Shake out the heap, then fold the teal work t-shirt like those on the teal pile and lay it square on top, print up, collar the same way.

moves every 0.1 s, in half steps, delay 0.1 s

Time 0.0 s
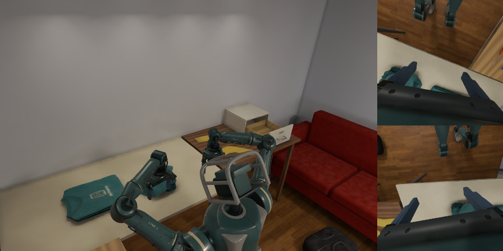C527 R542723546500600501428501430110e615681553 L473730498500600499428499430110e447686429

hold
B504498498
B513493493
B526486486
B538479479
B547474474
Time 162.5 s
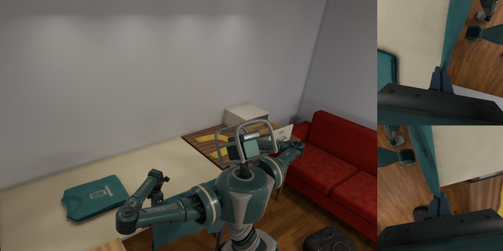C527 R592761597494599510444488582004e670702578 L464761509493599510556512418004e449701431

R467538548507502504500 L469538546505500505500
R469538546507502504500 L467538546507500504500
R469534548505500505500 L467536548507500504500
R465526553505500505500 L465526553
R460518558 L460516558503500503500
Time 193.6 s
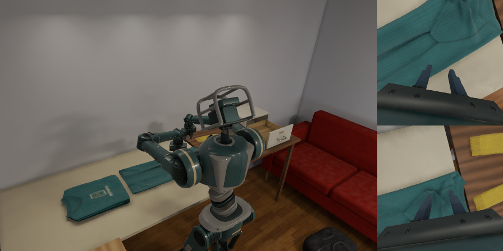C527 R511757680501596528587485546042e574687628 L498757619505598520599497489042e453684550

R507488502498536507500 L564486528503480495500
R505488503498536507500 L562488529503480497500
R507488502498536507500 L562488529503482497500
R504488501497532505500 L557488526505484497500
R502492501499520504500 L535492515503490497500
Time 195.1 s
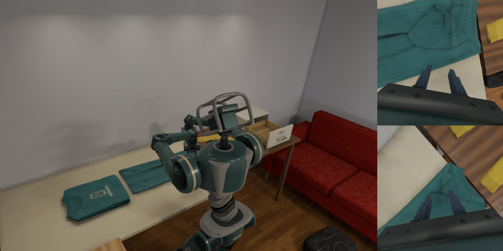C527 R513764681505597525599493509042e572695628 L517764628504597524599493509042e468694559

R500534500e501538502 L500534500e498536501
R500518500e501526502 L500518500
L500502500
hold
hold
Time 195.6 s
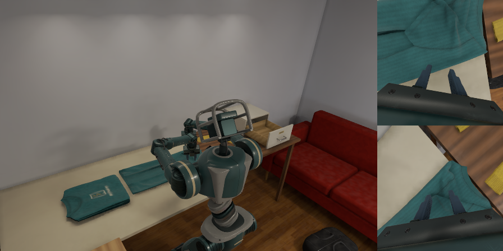C527 R513768681504597525599493509042e573701628 L517768628504597525599493509042e467699559

hold
hold
B500502504
B501507512
B502514522
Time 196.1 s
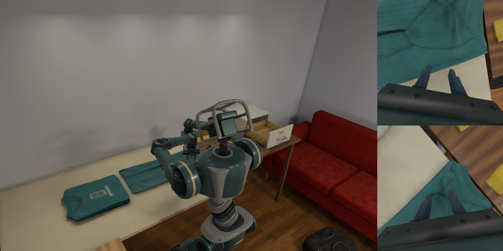C527 R510769680504597525599493510042e570701628 L515768627504597524599494511042e466699557

B504520531
B505525539
B505529547
B505532553
B506535557
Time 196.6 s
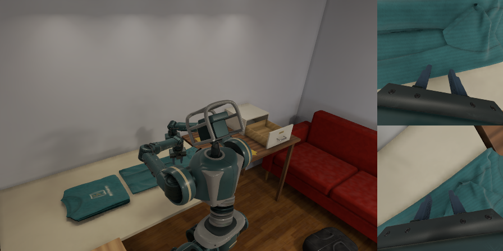C527 R472769665500597525597493525042e540701623 L485768614500597525596493526042e448699537

B507536558
B506537559
B506536557
B506534555
B505531550
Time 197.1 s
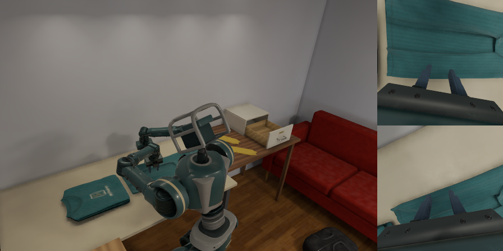C527 R424769635495597525589493545042e499701608 L448768588495597524589493545042e427699505

B504527544
B504522536
B504516528
B502510518
B501505508
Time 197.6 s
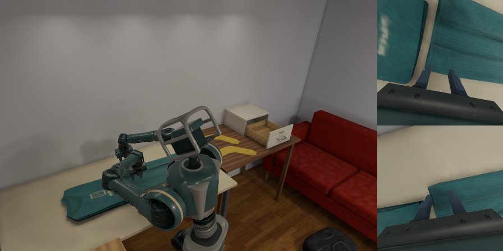C527 R400769613492597524583493555042e478701596 L429768569492597524583493556042e419699485

hold
hold
hold
hold
R497512497500500500493 L495512495500500500492
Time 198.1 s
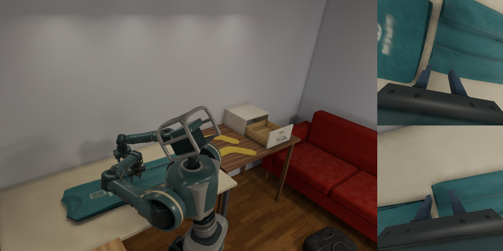C527 R400769613492597524583493556042e478701595 L429768569492597524583493556042e419699484

R493526496 L488526493
R490534492498502499500 L483534490499502498500
R492532494 L485532492
R492530494 L487532491498502499500
R493530496498500499500 L487532491
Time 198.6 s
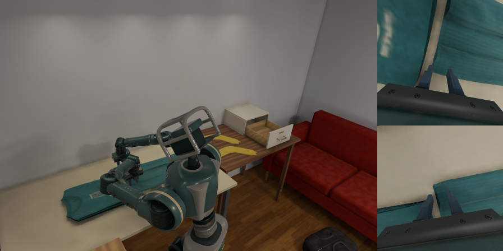C527 R398776611493597523583493555035e474705592 L426776567493597523583493555034e418703483

R493532496 L490532494
R497536497 L495534497
R500536500 L500534500
R501534502 L501534502
R500524500 L500526500
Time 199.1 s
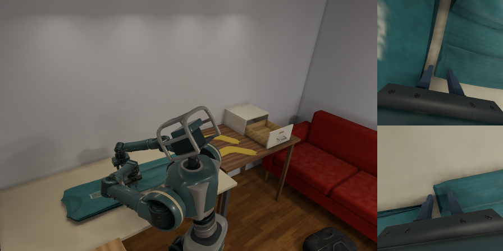C527 R397785611493597522583493555035e472711587 L425785566493597522583493555034e419708483

R499516498 L500516500
R500512500 L500512500
R500512500 L501512502
R501512502 L500512500
R500510500 L500510500
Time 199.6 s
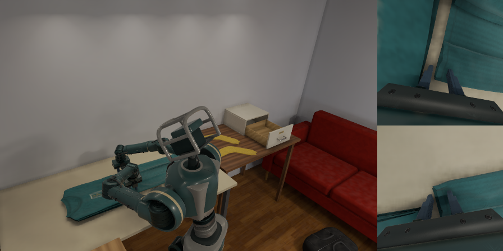C527 R397789611493597522583493555035e471713586 L425789566493597522583493555034e419711483

R500506500
L500502500
hold
hold
R499504498 L500502500
R498506499 L500504500
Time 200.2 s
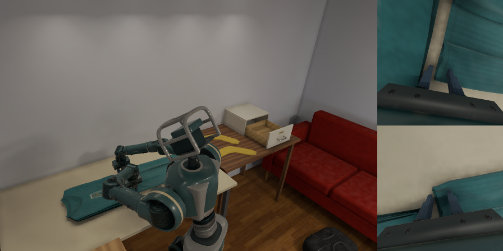C527 R397790611493597522583493555035e471714585 L425790566493597522583493555034e420711483

R498508499 L500506500
R498506499 L500506500
hold
R500504500
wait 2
L500504500
R500506500500502500495 L500506500500500500495
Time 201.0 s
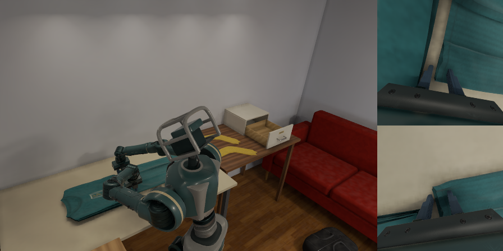C527 R397791611494597522583493555035e470715584 L425790566493597523583493555034e420712483

R502506501 L501506502
R503506503500500500493 L502504501500500500491
R505506503 L502506501
R505506503500500500494 L503506503498500501493
R505506505 L505506503
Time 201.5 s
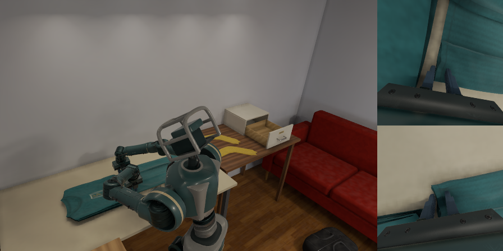C527 R398791611494597523583492555019e471714585 L426790567493597523583493555018e420712484

R505506505498500501495 L505506503500500500495
R505506505 L505506503
R505506505500500500493 L505506503500500500493
R505508505500500500493 L505506503498500501493
R505508505 L505508503
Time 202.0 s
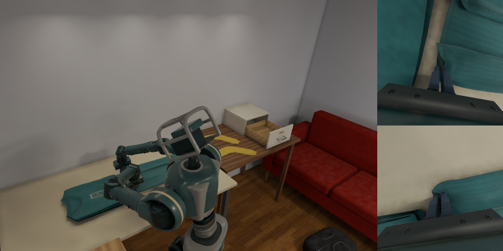C527 R399790612493597523583493555007e473714587 L427790568493597523583493555006e421712485

R508508506 L505508503
R508508506 L505508503
L505508503
hold
R503508503
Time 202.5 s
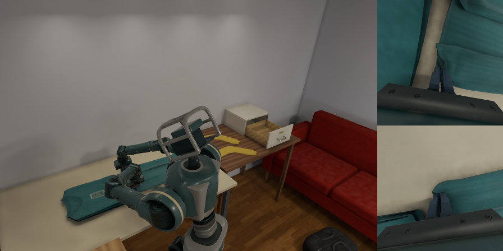C527 R399790612493597522583493555006e474713589 L427790568493597523583493555006e421712486

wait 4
R503506503 L502506499
L502504499
R501504504
R501502502 L502502499
hold
R502502501 L500502500
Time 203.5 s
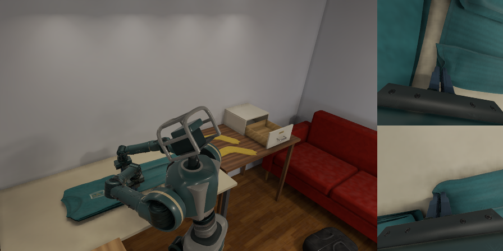C527 R400790612493597522583493555006e474713589 L428790568493597523583493555005e421711486

R502500501 L500500500
R501496502 L500496500
R501482502 L500482500
R501464502 L499464498
R501452502500500500495 L500454500
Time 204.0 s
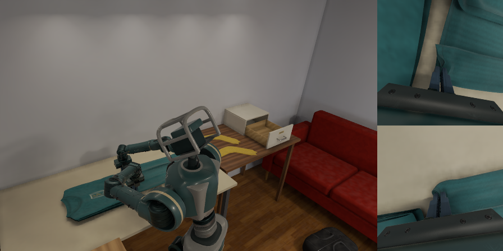C527 R400786613493597522583493555005e475711591 L428786568493597522583493555004e420709485

R500456500 L502456499
R500472500 L502472499
hold
hold
hold
R499500498
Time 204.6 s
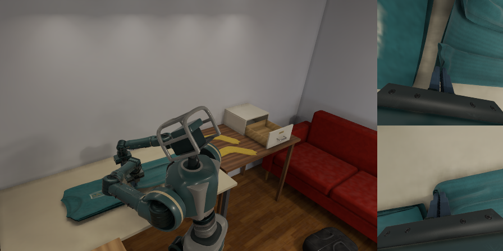C527 R400780613493597522584493555004e476707593 L428780568493597522583493555004e419706484

hold
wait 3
R498476499501500502500 L498476499501500502500
R498450499499500504500 L496450499499500504500
R498436499498500507500 L495438497498500507500
R497440497498500507500 L497442497498500507500
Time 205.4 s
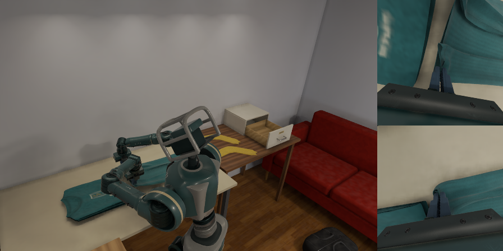C527 R399772612491597522584496555004e478703595 L427772568490597522583496555004e419701484

R495442497498498507500 L496440499497500505500
R495440497498500507500 L495440497497500505500
R495442497498500507500 L497444497498502507500
R495446497500500506500 L495446495498500509500
R495448495500500506500 L495448495498500509500
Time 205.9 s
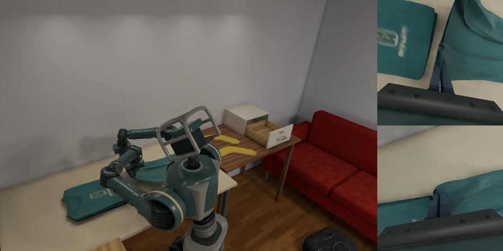C527 R398756612484597520584502555004e481696599 L426757567484597520584502555004e419691483

R495448495500500508500 L495448495498500507500
R495448497498500509500 L495446497500500506500
R495446497498500509500 L495446497500500508500
R495446495498500507500 L495448495498500509500
R492448494500500506500 L493448496498500509500
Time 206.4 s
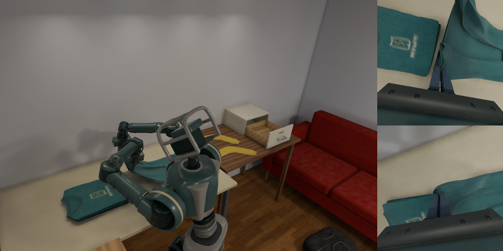C527 R397742611477595519583508555004e484690601 L424742566478595519583508555004e420683483

R487450491498500509500 L487450491498502509500
R480452487499500511500 L482452486498502509500
R477452485499502511500 L479452485499500511500
R477454485499502511500 L477452485499500511500
R477452485499500511500 L477454485499500511500
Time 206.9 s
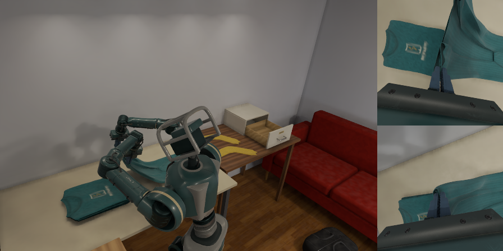C527 R392729608470593519583516554004e483685599 L419729563469593518583517554004e420675480

R477454485499500511500 L477454485499500511500
R477452485499502513500 L477454485499502511500
R480456487499502511500 L480456487498502509500
R487472489500500506500 L487472491
L495490497499500502500
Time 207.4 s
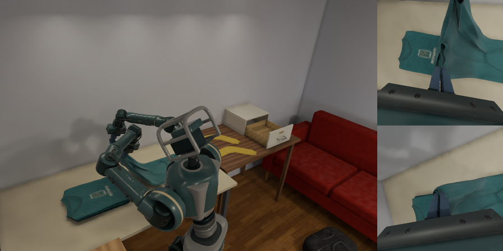C527 R387719604462591518581524553004e482681596 L414719560462591518582524553004e420669476

hold
R501500502
hold
hold
R501500502
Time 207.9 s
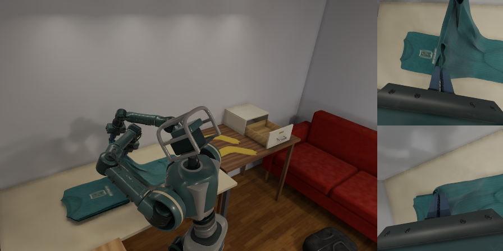C527 R386718604462590518581524553004e482681597 L414718560462591518581524553004e421669476

hold
hold
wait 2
R487490491499500504500 L487490491501500502500
R475480484498500507500 L476480481500500506500
R467476478500500506500 L469474477500500508500
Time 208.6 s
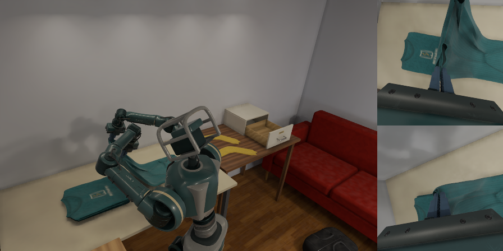C527 R384717603459590518581526553004e480680595 L412717558460590518581526553004e420668474

R469476477500502506500 L470476479500500506500e496482476
R470476479500502508500 L468476480500500506500
R470476479498500509500 L470476479500500506500
R470476479498500509500 L471476479500502506500
R470478479 L472478481500502506500
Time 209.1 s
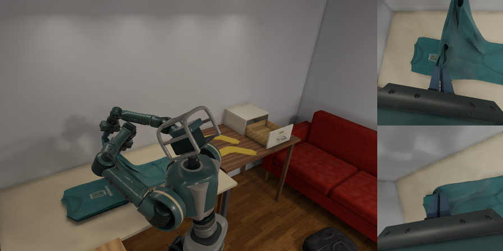C527 R376710597454587517579532552004e475678588 L404710553455587518580531552004e418664468

R482486488501502504500 L482484488
R493494496 L493494496
hold
hold
hold
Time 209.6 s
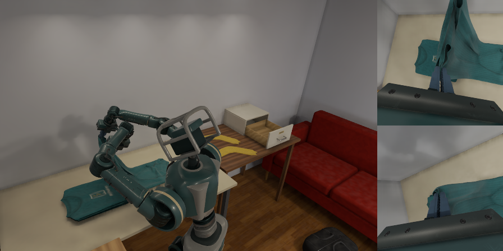C527 R373708596453586518579533552004e473678585 L401708551453587518579532552004e418664467

hold
hold
hold
hold
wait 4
R515504510499500502500 L515504510501500502500
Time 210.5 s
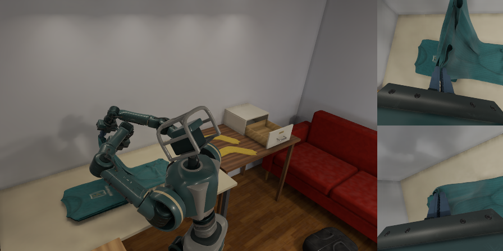C527 R373709596453586518579533552004e473678585 L401708551453587518579532552004e418664467

R530508521 L532508520499500504500
R540510526499500502500 L540512526499500504500
R540510525499500502500 L540512525499500504500
R537512523499500504500 L537512523499500504500
R538512525e546502539 L538510525499500504500
